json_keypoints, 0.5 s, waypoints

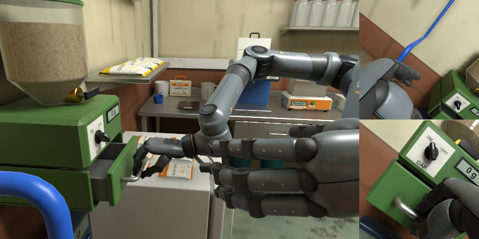R 709 61 1071, 57 1 -82, 82 -1 57, 0, tips 17 40 123, 24 58 125, 6 54 126, -14 59 122. L 489 359 1307, 50 -81 -31, -84 -54 7, 96, tips 17 13 122, 29 -106 124, 6 -107 125, -18 -107 121. Camera 561 607 1421, 8 -94 -33, -100 -9 2
{"right": {"points": [640.2, 60.6, 1169.6, 700.7, 61.3, 1065.5, 717.1, 61.1, 1076.9], "thumb": [17.1, 39.5, 123.4], "index": [24.4, 57.8, 125.3], "middle": [5.6, 53.7, 126.0], "ring": [-13.6, 58.9, 121.7]}, "left": {"points": [428.7, 456.7, 1343.9, 440.1, 328.0, 1311.2, 537.3, 391.0, 1303.2], "thumb": [16.8, 12.6, 122.0], "index": [29.1, -105.9, 123.5], "middle": [5.6, -106.9, 124.6], "ring": [-18.0, -107.0, 121.0]}}

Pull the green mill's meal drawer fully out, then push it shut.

{"right": {"points": [563.8, 61.0, 1170.6, 624.2, 61.6, 1066.4, 640.9, 61.5, 1078.0], "thumb": [20.7, 67.5, 108.9], "index": [22.5, 35.7, 116.5], "middle": [5.6, 41.5, 119.3], "ring": [-12.7, 53.1, 119.1]}, "left": {"points": [426.3, 456.7, 1344.6, 437.8, 328.0, 1311.8, 535.0, 390.9, 1304.1]}}
